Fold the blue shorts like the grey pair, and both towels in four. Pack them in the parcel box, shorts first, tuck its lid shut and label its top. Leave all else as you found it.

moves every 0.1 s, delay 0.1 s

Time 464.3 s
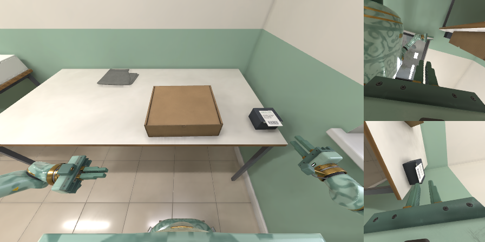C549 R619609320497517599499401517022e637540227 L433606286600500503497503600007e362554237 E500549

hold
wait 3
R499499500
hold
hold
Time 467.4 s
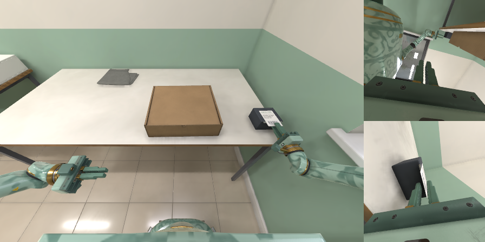C549 R620622351499500600500400500016e629563255 L433606286600500503497503600007e362554237 E500549

hold
hold
hold
R500500500500500500493
hold
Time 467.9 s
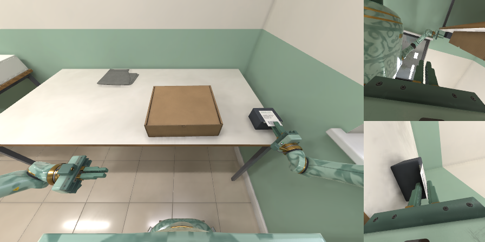C549 R620623353499500600500400500016e628563257 L433607286600500503497503600007e362555237 E500549

hold
R500499499
R500499499500500500492
hold
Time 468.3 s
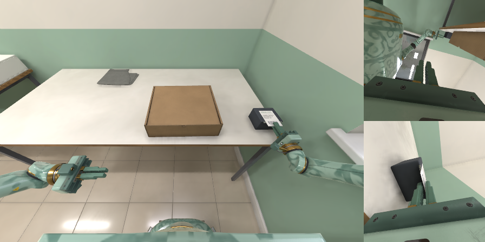C549 R620623352499500600500400500000e628563257 L433607286600500503497503600007e362555237 E500549

hold
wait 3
R500500498
R500499497
R500499495
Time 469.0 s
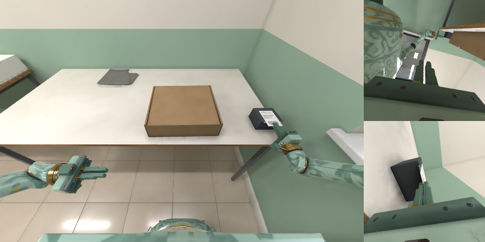C549 R620622352499500600501400500000e628563256 L433607286600500503497503600007e362555237 E500549

R500499493
R500498493
R501497494
R500497493
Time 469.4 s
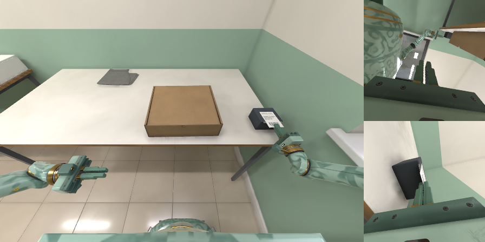C549 R620622350499500600500400500000e629562255 L433607286600500503497503600007e362555237 E500549

R500497492
R500496490
R500494490
R500493490
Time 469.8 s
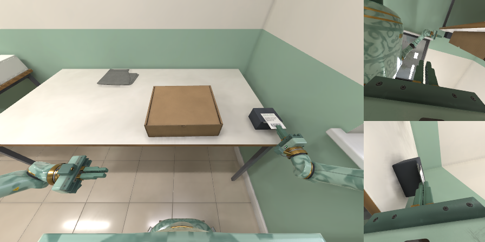C549 R620620346499500600500400500000e630560253 L433607286600500503497503600007e362555237 E500549

R500493490
R500496493
hold
hold
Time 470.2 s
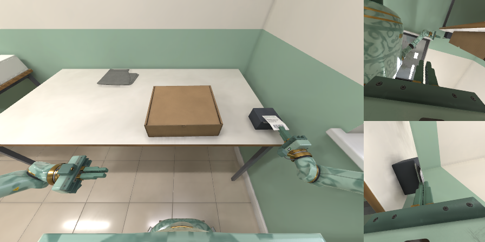C549 R621618343499500600500400500000e632558249 L433607286600500503497503600007e362555237 E500549

hold
R499490496 L500497506501500504500
R498481493 L500495513503500508503
R498478493 L501494516503500510503
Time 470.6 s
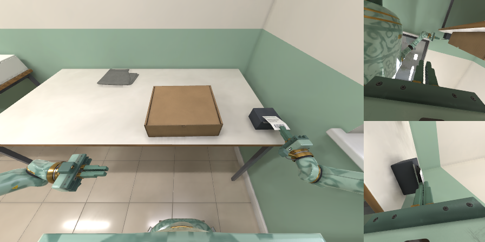C549 R620616342499500600500400500000e633557248 L433606288600504503497502600007e362554237 E500549

R497479495 L502494517503500510492
R496480496 L502494518503500510500
R495481498 L502493519503500510500
R492482500 L502492520503499510500
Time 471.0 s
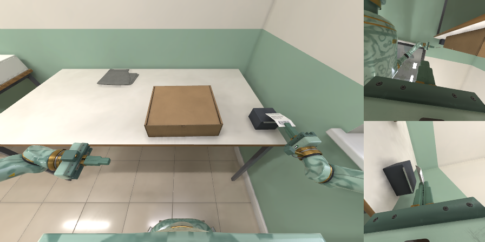C549 R619607340499500600500400500000e635551242 L434603295598518503498497600000e361551238 E500549

R488483501 L502492521504499509500
R481483503 L503491522504499509500
R476483504 L505490523504499509500
R471484506 L506490524504499509500
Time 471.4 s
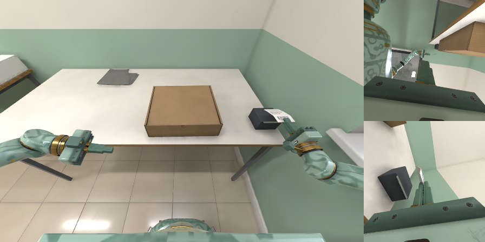C549 R612599341499500600500400500000e636548240 L435600305595532506497491600000e362551240 E500549

R468484507 L505490525504498509500
R464485507 L506491526505498509500
R462486507 L507491526505498509500
R461489508 L507492526504499508500
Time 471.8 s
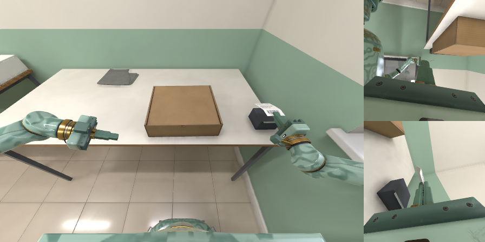C549 R597593344499500600500400500000e635549243 L438596316589544510497484599000e363553245 E500549

R461490508e493507524 L507493525504499509500
R461493507 L508496525504498509500
R462495506 L509497525505498508500
R464498505 L509497525504498507500
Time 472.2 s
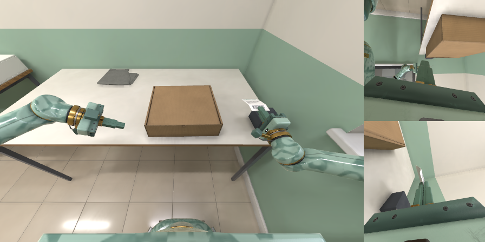C549 R580589347499500600500400500000e632552253 L442593327583554515497478597000e366556253 E500549

R465499506 L510498524503498506500
R465500505 L511500524502498506500
R464499505501499500500 L511500524502498505500
R464499505 L512499524503498505500
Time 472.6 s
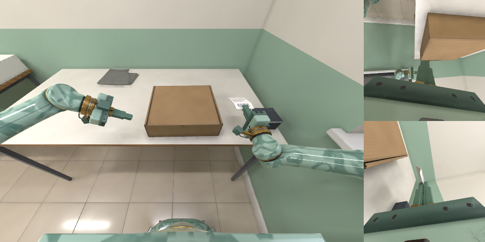C549 R565589349498500600500400500000e626559263 L446592338577561519497474596000e370558262 E500549

R464499505e478514525 L514499524503498505500
R463500504e476514525 L515499524502498505500
R462500504e474515523 L515500524502498505500
R462500504e472515522 L516499524503498505500
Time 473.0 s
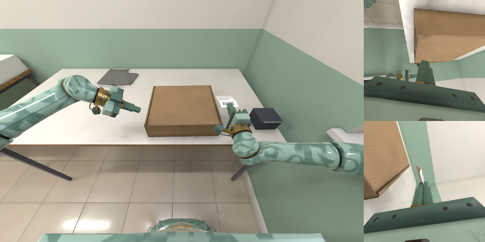C549 R551589352498500600500400500000e617565274 L452592348573565522497471596000e377560272 E500549

R462499504 L517499523503498505500
R461499504 L518500523502498505500
R461499504 L519500524502498505500
R460500504 L520499524503498506500
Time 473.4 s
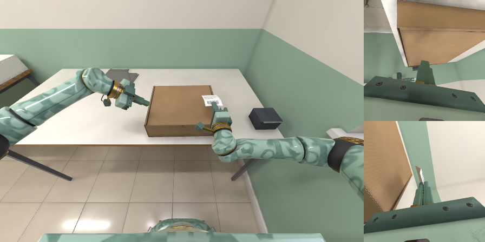C549 R534589354498500600500400500000e604572283 L459592358567569526497468595000e385559282 E500549

R459500504 L520499523503498506500
R459499504 L521499524503498505500
R459499503 L521500524502498505500
R458499503 L522500524503498505500
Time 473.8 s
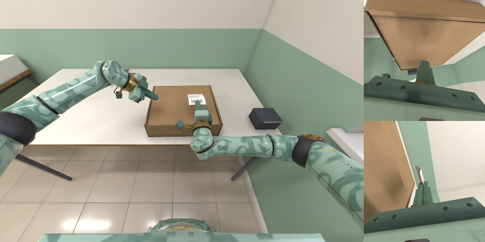C549 R514589356498500600500400500000e588578290 L469592371560574530497464593000e396557292 E500549

R461500503 L521500521503499505500
R476499501 L513500513
R492499499
hold
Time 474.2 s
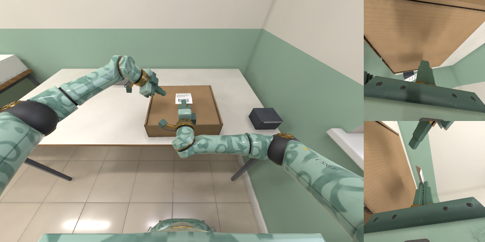C549 R500589357498500600500400500000e573581292 L476593378556576533498462592000e407555299 E500549

L500499499
hold
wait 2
R501499500
hold
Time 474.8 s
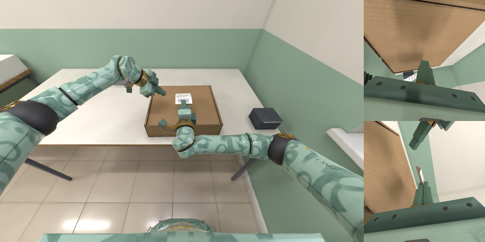C549 R500589357498500600500400500000e573581293 L476593378556576533498462592000e407555299 E500549

hold
R500500499
hold
R501507501 L505501502500499502500
R501519505498500500500 L514504507500497505500
R501526508497500500500e497500500 L520507509500497507500
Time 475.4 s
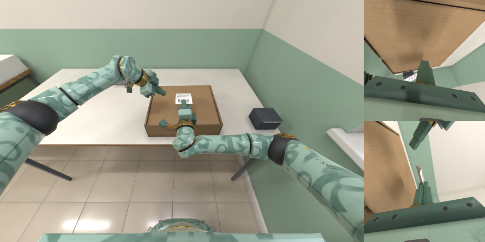C549 R501590358498500600500400500000e574581293 L477593378555577533498462592000e408555299 E500549

R502527508496500500500 L521508509500497507500
R501523506496500500500 L520508508501497507500
R501520503496500500500 L518508505501497507500
R501516501 L517508503500497506500
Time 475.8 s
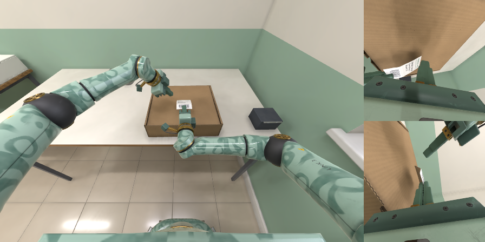C549 R501602361498506600500400506000e572582292 L486597382545582535498462592000e420553304 E500549

R500512500 L517509501
R499510499 L517510500
R500509499 L516510500
R500508499 L515510500
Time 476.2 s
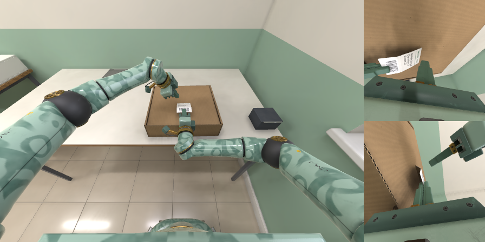C549 R501608362498508600500400508000e571584291 L493601383540584536497462592000e429553305 E500549

R500507499 L514511499
R500505498 L513511499
R500503498 L513512500
L509510500
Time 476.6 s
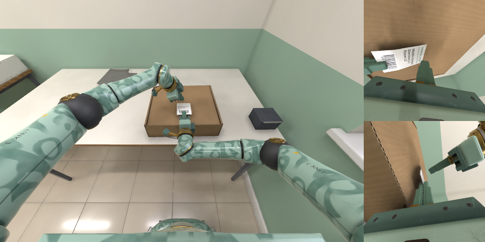C549 R501611361498508600500400508000e570585291 L500606383540584536497462592000e435555305 E500549

hold
hold
L500499499
hold
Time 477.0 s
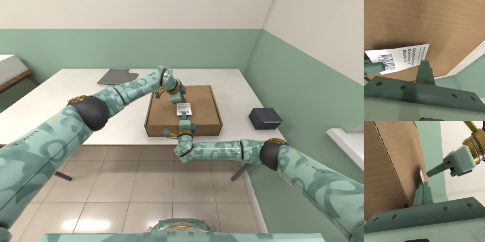C549 R501611361498508600500400508000e570585290 L502609384540584536497462592000e438556305 E500549

L501501499
L500503499
L500505498
L500506498
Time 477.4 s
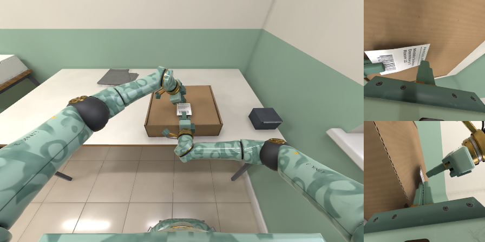C549 R501611361498508600500400508000e570585290 L502609383540584536497462592000e438557305 E500549

L500506498
L501506498
L501506498
L500505498
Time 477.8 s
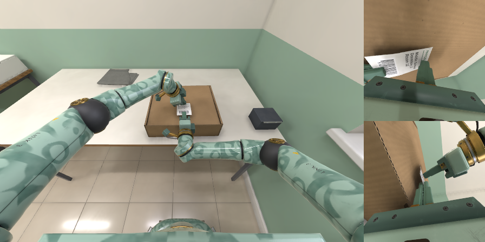C549 R501611361498508600500400508000e570585290 L502613383540584536497462592000e438558305 E500549

L500504499
R500500499
hold
hold
